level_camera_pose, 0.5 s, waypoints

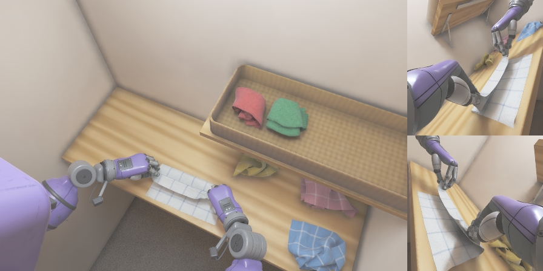R -14 892 286, -16 90 41, -34 -44 83, 0, tips 17 45 124, 22 54 127, 5 46 124, -12 47 122. L -201 893 365, 41 90 15, -84 44 -31, 0, tips 12 -41 125, 17 -52 126, 3 -51 126, -13 -47 122. Base. Camera 1748, -4 87 49, 100 5 0
R496723321484590541466456583000t500500500i500500500m500500500r500500500 L450723341541590515416544469000t500500500i500500500m500500500r500500500 B500500500

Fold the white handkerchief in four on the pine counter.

R495727316486592537465461585001t505541472i496469483m500490494 L448727337537592513414539468000t505474490i502516494m501507496r500499500
